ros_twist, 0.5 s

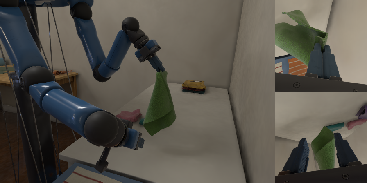R 616 -191 958, -6 81 -58, -100 -5 4, 50. L 606 80 1149, 63 5 -77, 77 6 63, 5. Base. Camera 866 -692 1287, -41 87 -28, 90 43 2

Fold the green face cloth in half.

right_twist: {linear: {x: 0.000, y: 0.000, z: 0.000}, angular: {x: 0.00, y: 0.00, z: 0.00}}
right_gripper: {position: 0.050}
left_twist: {linear: {x: 0.000, y: 0.000, z: 0.000}, angular: {x: 0.00, y: 0.00, z: 0.00}}
left_gripper: {position: 0.000}
cmd_vel: {linear: {x: 0.000, y: 0.000}, angular: {z: 0.000}}
